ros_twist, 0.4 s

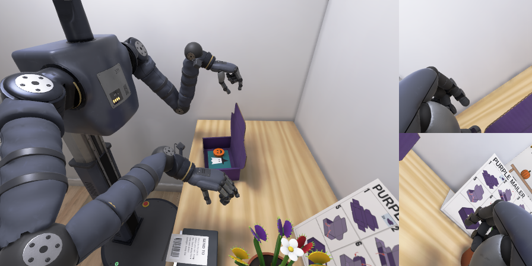R 492 -163 152, 35 -11 -93, 93 14 34, 56, tips 15 2 126, 18 95 127, 5 51 103, -12 53 106, -24 60 105. L 497 238 348, 34 3 -94, -94 -8 -35, 18, tips 15 -23 125, 15 -70 125, 6 -43 74, -10 -40 66, -22 -39 60. Base. Camera 519 -535 660, -19 80 -57, 98 20 -4

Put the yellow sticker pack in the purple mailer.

right_twist: {linear: {x: 0.000, y: 0.000, z: 0.000}, angular: {x: 0.00, y: 0.00, z: 0.00}}
right_gripper: {position: 0.072}
right_thumb: {thumb_x: 0.000, thumb_y: -0.010, thumb_z: -0.004}
right_index: {index_x: 0.000, index_y: 0.012, index_z: -0.005}
right_middle: {middle_x: 0.001, middle_y: 0.001, middle_z: -0.022}
right_ring: {ring_x: 0.002, ring_y: -0.007, ring_z: -0.046}
right_little: {little_x: 0.000, little_y: -0.014, little_z: -0.072}
left_twist: {linear: {x: 0.000, y: 0.000, z: 0.000}, angular: {x: 0.00, y: 0.00, z: 0.00}}
left_gripper: {position: 0.018}
left_thumb: {thumb_x: 0.000, thumb_y: 0.000, thumb_z: 0.000}
left_index: {index_x: 0.000, index_y: 0.000, index_z: 0.000}
left_middle: {middle_x: 0.000, middle_y: 0.000, middle_z: 0.000}
left_ring: {ring_x: 0.000, ring_y: 0.000, ring_z: 0.000}
left_little: {little_x: 0.000, little_y: 0.000, little_z: 0.000}
cmd_vel: {linear: {x: 0.000, y: 0.000}, angular: {z: 0.000}}
